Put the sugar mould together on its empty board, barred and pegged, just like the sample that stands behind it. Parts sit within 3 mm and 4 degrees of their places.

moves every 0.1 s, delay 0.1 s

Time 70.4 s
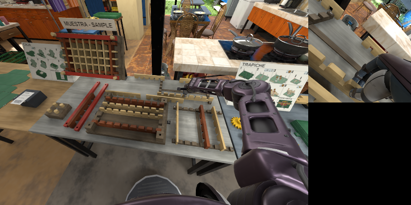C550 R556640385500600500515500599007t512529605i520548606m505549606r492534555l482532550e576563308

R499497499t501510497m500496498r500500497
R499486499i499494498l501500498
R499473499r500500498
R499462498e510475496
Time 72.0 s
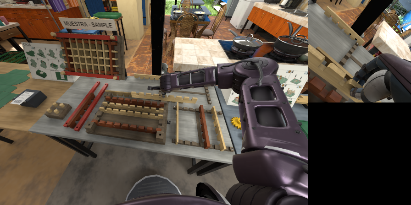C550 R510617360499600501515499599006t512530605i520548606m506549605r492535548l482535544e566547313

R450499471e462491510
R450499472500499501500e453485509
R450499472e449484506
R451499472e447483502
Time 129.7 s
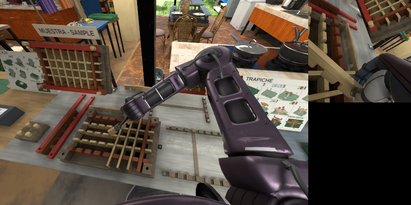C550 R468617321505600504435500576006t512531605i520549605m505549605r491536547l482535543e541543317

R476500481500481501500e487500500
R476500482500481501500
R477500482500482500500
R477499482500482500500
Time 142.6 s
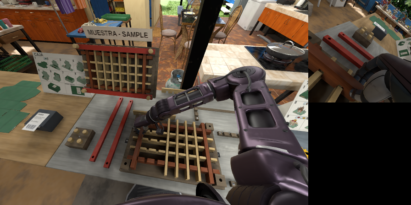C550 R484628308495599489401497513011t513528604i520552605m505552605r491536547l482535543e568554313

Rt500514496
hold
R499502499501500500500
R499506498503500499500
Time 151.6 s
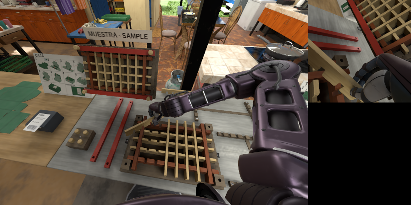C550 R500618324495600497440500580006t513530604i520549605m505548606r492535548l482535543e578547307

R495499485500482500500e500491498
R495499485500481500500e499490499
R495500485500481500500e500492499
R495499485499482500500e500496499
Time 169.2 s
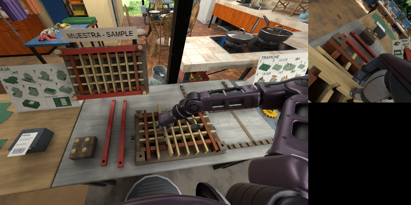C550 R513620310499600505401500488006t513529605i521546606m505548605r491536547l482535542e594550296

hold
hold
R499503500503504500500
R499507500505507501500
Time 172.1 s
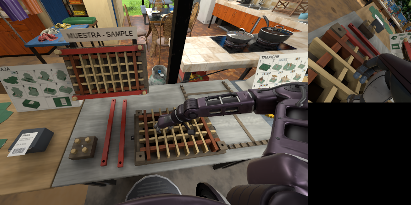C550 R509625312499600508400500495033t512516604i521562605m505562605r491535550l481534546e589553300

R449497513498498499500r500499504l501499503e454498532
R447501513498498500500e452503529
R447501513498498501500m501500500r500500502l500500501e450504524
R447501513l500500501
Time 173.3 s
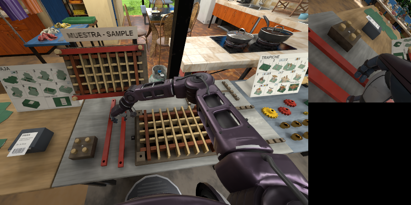C550 R455630326501600500401501487034t512516605i520562605m506562605r491534556l482533550e538563317

R500528500e495519496
R500517499
R500506499
hold
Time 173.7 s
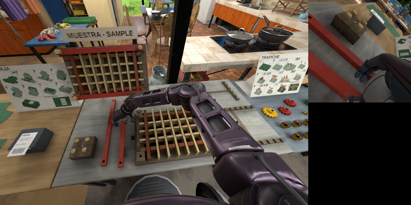C550 R454641327501600500401501488034t512516605i520562605m506562605r491534556l482533550e535571315

hold
hold
R501502500500500501500
R502505501
R502509500
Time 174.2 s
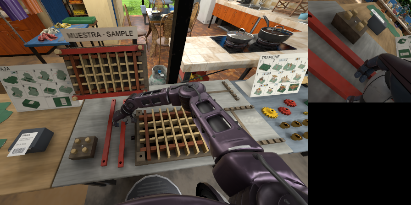C550 R454642327500600500401500488034t512516605i520562605m506562605r491534556l482533550e536572315

R500511499
R499511499
R499509499
R500505499
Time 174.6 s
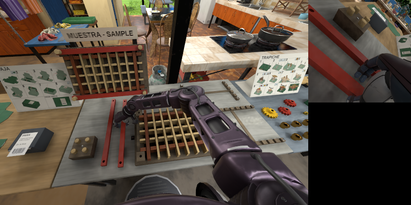C550 R454645327500600500401500488034t512516605i520562605m506562605r491534556l482533550e535575314

R500502499
hold
hold
hold
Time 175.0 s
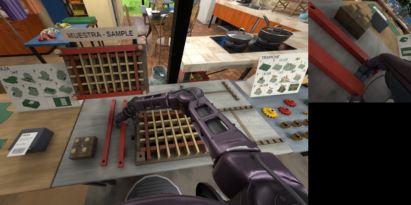C550 R454647327500600500401500488034t512516605i520562605m506562605r491534556l482533550e535576314

Rt500505500i500495500m500495500
hold
Rt500505500i500495500m500495500
Rt500505500i500495500m500495500
Rt500504500i500495500m500495500
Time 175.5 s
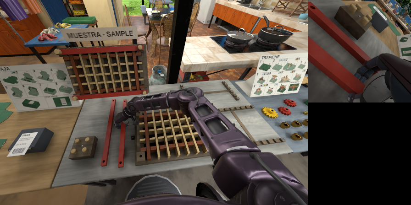C550 R454647327500600500401500488024t512521605i520557605m506557605r491534556l482533550e535576314

Rt500502500i500495500m499500500
Rt501504499i499499499m499499499
Rt501509498i499498499m499497499r500500498l501501498
R500494496m500496499
R500484491i500496499m500495499r500500497
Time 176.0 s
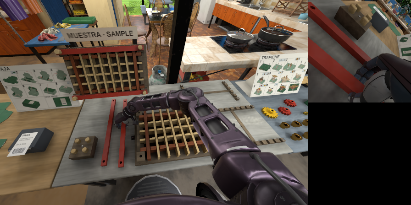C550 R454647327500600500401500488021t512523605i520556605m505556605r491534555l482533549e535575314

R501475480l500500498
R504471464r500500498l500500498e509465508
R506467457r500500498e508460507
R508462459
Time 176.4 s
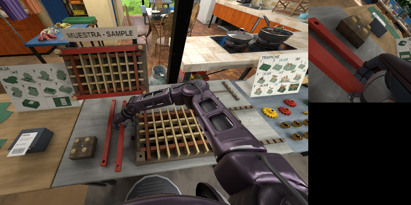C550 R455638319500600501401500488020t513523605i520556605m505555606r491534552l482533547e538566316

R511465470499504500500t500508498r500500498l500500498
R516477487499511500500
R521486501499516500500
R525492508499518500500i499496499r500501498l500501499
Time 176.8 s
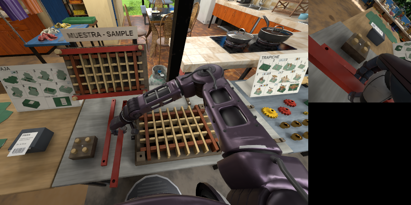C550 R460625308499600501400499495020t513523605i520556605m505555606r492534550l482533545e545556318

R528495513500519500500
R531497517500519499500
R531498518500519499500
R529500518500519500500
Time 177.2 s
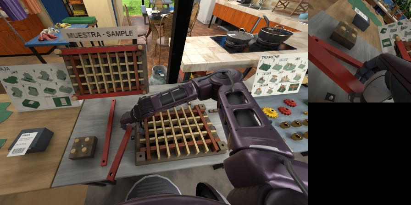C550 R472623313499600500402499522020t512523605i520556605m505555606r492535549l482534544e558558316

R528500518500519500500
R528500517500519499500e525503490
R528499517500518499500e523501490
R528499517500519500500e521500490
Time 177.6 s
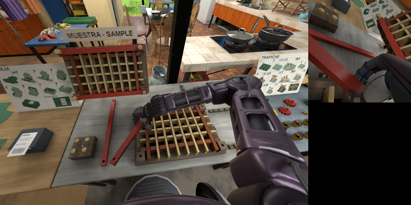C550 R484623321500600500412500547020t512523605i520556605m505555606r492535549l482534544e570561311

R528500517500519500500
R528499517501519499500
R528499518501519499500
R528499517500519500500
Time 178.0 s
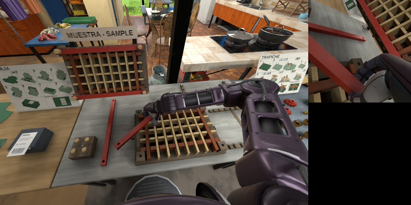C550 R498623329500600500431500572020t512523605i520556605m505555606r492535549l482534544e580561306

R528499518500519500500
R528499518500519499500
R528500517500519499500
R528499517500519500500t499507498r500501499e510498492
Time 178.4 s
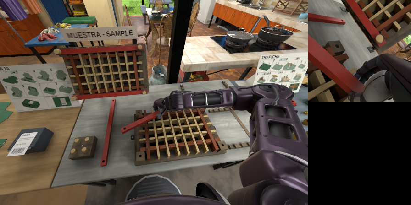C550 R509623336500600500450500587020t512523605i520556605m505555606r492535549l482534544e585562303

R529499518501519500500e510498492
R530500519501519499500e509498493
R525504516500516499500
R518508511500513499500
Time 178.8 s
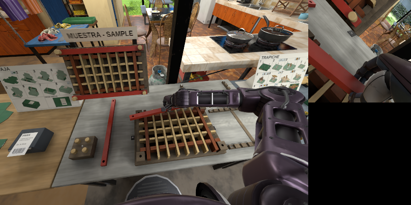C550 R521623344500600500475500597020t511522604i520555605m505555606r492535548l482534544e589562300

R509508505500508500500
R503504502
hold
R499499499
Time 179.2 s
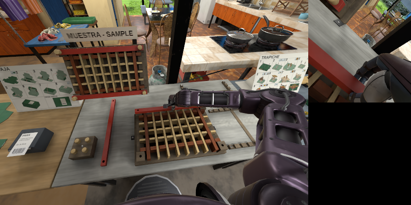C550 R526626347500600500488500599020t511522604i520555605m505555606r492536548l482534544e590563299

hold
R499499499501500499500
R499500500502501498500
R499501500502503497500t501508499m500495498
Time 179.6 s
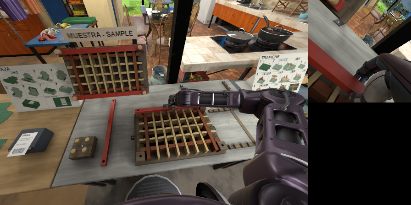C550 R526626347501600501488499599020t511522604i520555605m505555606r492536548l482534544e589563299

R499501500502502497500
R499501500
R499501499
hold
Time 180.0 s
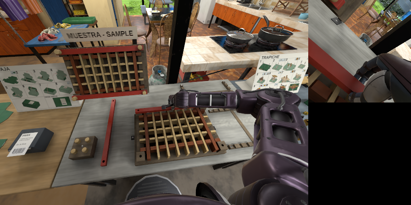C550 R526627348504600503490498599020t512522605i520555605m505555605r492536548l482534544e588564300

hold
hold
R499500500498500501500
R499501500496500501500
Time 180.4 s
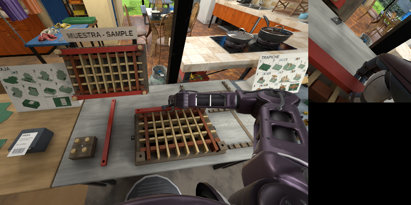C550 R526627348504600503490498599020t512522605i520555605m505555605r492536548l482534544e588564300

R499502500497500501500
R500503500
R500503499
hold
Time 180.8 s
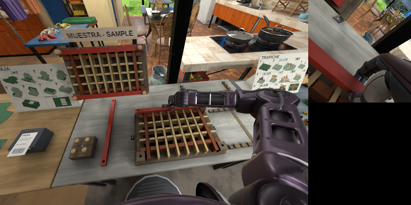C550 R527629348502600499490501599020t512522605i520555605m505555605r492536548l482534544e588564300

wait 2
Rt502508497
R499500499t501504499i500499500m500498499
Rt499500500i500499500m500499500
R499501499t500498500i500502500m500502500
Rt500496500i500504500m500504500
R499501499t500493500i500508500m500507500r500500501l500500501
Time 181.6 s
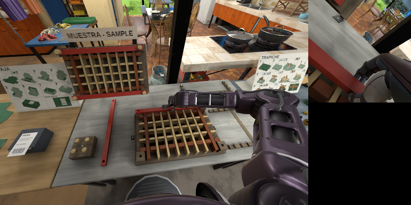C550 R527629348502600499490501599023t512521605i520556605m505556605r492536548l482534544e588565300

Rt501495500i500506500l500500502
R499491499t501498500i500503500r500499505l500500503
R499478499m500501500
R492472498500496500500l501498503
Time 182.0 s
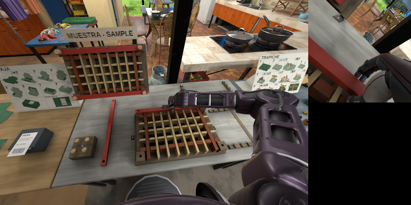C550 R526628348502600499490501599034t512515605i520563605m505562606r492535550l481534546e588564300

R480476496500490500500r500500502l501498503e495486506
R469486493500485500500r500500502e489490510
R462494491500482500500e485495512
R459499491499481500500
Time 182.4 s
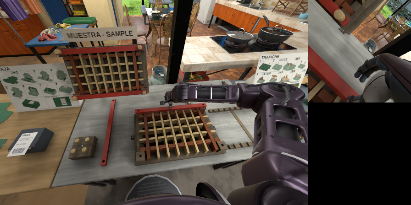C550 R519619347502600499478501597034t512516605i520562605m505563606r492534554l482532549e586559302

R459500491500481500500r500499501
R459500491500480501500
R459500490500480501500
R458501490500480501500
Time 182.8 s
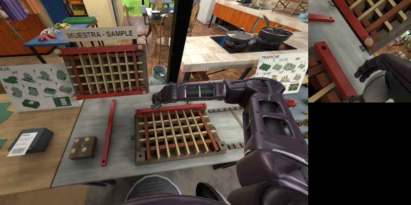C550 R503619343502600500452502588034t513516605i520562605m505563606r492534555l482532550e578559308

R458501490500480500500e472497513
R459500491500480500500
R459500491500480501500
R460500490500481501500
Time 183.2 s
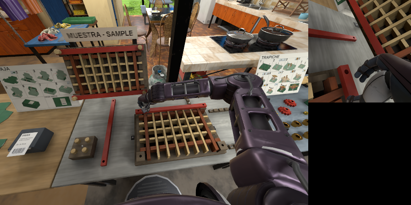C550 R484619339502600500426502567034t513516605i520562605m505563606r492533555l482532550e564559314

R459500490500480501500
R458500490500480500500
R458501490500480500500e465497506
R459500490500480501500e465497504
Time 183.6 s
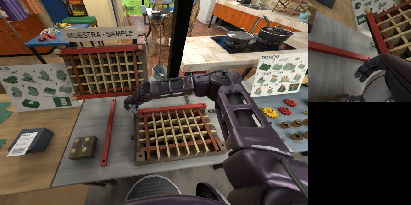C550 R469620336502600500412502547034t513516605i520562605m505563606r492533555l482532550e553559316

R460500491500481501500e465501502
R460501491500481501500e464505500
R459501490500480501500
R459500491500480500500
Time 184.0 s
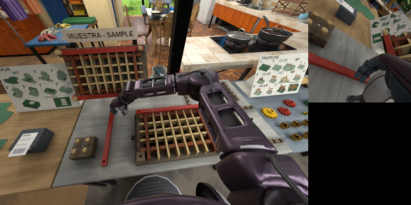C550 R450621332501600500401501517034t513516605i520562605m505563606r492533555l482532550e534561317

R462502492501480500500
R469508492501483501500
R477518494500489501500e474526489
R486527496500494500500e481528489
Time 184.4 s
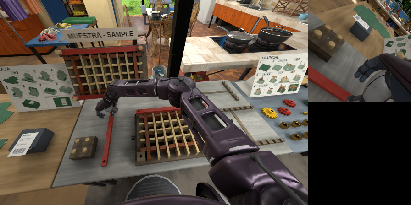C550 R437622329501600500400501493034t513516605i520562605m505563606r492533555l482532550e523566315

R493534497e489526489
R498535499e491521491
R500533499
R501525499
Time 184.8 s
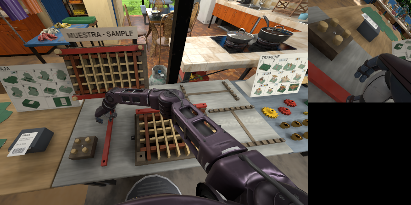C550 R433634328501600499401501487034t513516605i520562605m505563606r492533555l482532550e516576310

R500512499
hold
hold
hold
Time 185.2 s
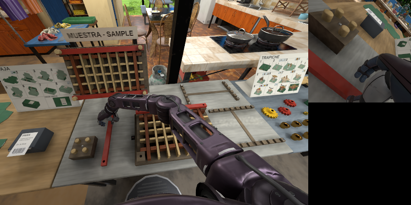C550 R433641328501600500401501488034t513516605i520562605m505563606r492533555l482532550e514580308

hold
hold
hold
R501499499
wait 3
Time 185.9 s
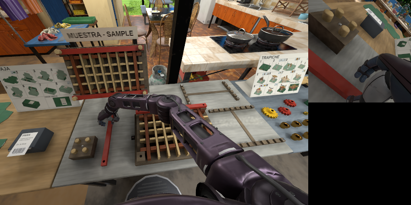C550 R434641328501600500401501488034t513516605i520562605m505563606r492533555l482532550e515579309

R500508500500500501500
R501515500
R501516500
R500511500501500500500
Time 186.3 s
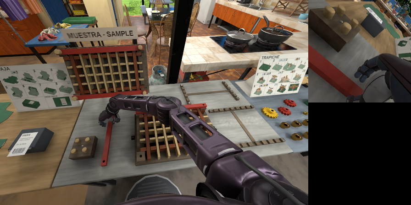C550 R434644328500600500401500488034t513516605i520562605m505563606r492533555l482532550e515582307

hold
hold
R500500499
hold
hold
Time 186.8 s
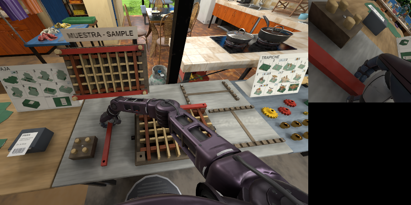C550 R434647328500600501401500488034t513516605i520562605m505563606r492533555l482532550e514583306

Rt500506500i500495500m500494500
hold
Ri500495500m500494500
Rt500505500i500495500m500494500
Rt500505500i500495500m500494500
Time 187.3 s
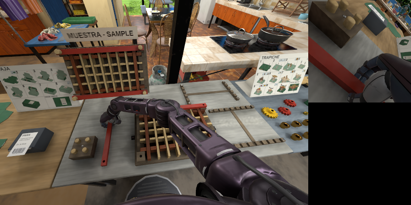C550 R434647328500600500401500488023t513521605i520557605m505557606r492533555l482532550e514584306

Rt500500499i500495500m500499500
Rt500505498i500499499m500497498
Rt501509498i499498499m500496498r500500498l500501498
R500495495t501510498l501500498
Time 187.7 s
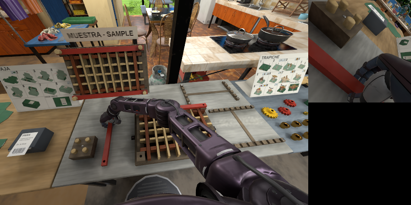C550 R434647328500600501401500488022t513521605i520555606m505555606r492533555l482532550e514583306

R501485488i499497499r500500497e512496507
R503480475l501500498e520498508
R505481460t500508498r500500498e524501507
R506481451r500500498l500500498
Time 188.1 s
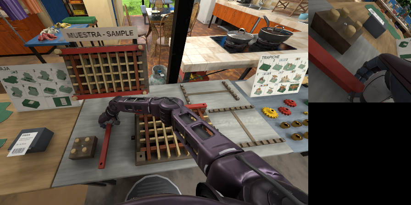C550 R435642323500600501401500488020t513523604i520556605m506555606r492533553l483533547e519582308

R506477448
R505470453r500500498l500501498
R504463457
R503462465
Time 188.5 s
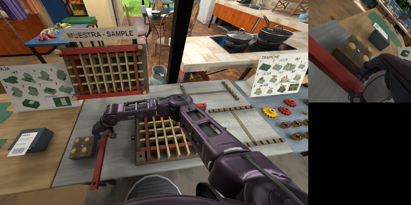C550 R437633304500600501401500488020t513523604i520556605m506555606r492533550l482533545e526580311

R502466474
R501476483m500495498r500501499l500501499
R500489492
R500497497
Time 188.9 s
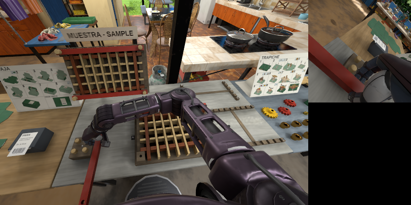C550 R438620293500600501401500488020t513523604i520556605m506555606r492534549l482534544e526575313

hold
Rr499501499
hold
B494504500
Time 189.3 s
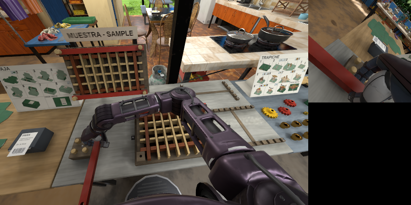C550 R438619292500600501401500488020t513523604i520556605m506555606r492534548l482535544e526574313

B482510500
B469517500
B458522500
B451526500
